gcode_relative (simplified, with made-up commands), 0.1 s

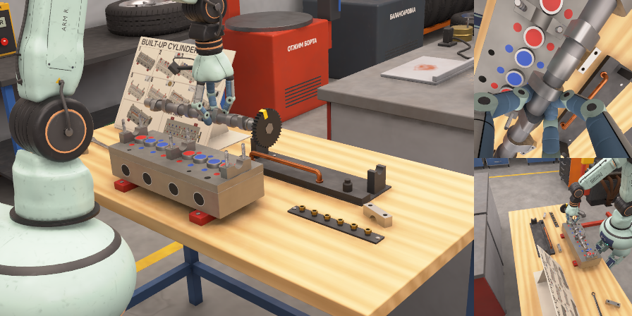R 358 -110 196, 5 -2 -100, 97 -23 5, 10, tips 0 -30 146, 5 0 145, -3 -2 145. Base. Camera -793 -885 655, 78 50 -38, 51 -86 -6

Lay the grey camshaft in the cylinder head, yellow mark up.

G91 G1 X-9.4 Y10.0 Z-0.4 A0.4 B2.0 C-0.1 S44.2
